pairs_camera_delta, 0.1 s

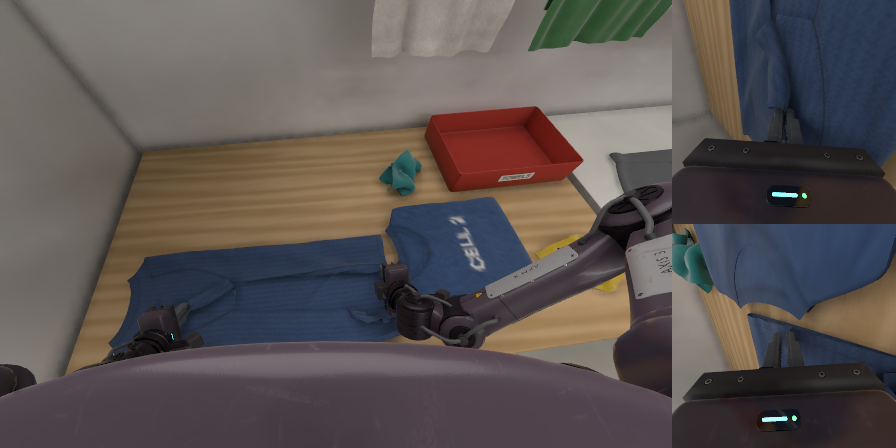R 126 124 689, -9 -22 97, 10 97 23, 7. L -364 206 635, -10 -22 97, 9 97 23, 4. Base. Head 0 58. Camera 676, 0 -53 -85

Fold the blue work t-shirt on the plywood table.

R: position x=+0 y=+0 z=+0 grip=+8 | L: position x=+0 y=+0 z=+0 rotation rx=-0.1 ry=+0.1 rz=-0.1 grip=+12 | base forward=+0 left=+0 turn_left=+0.0
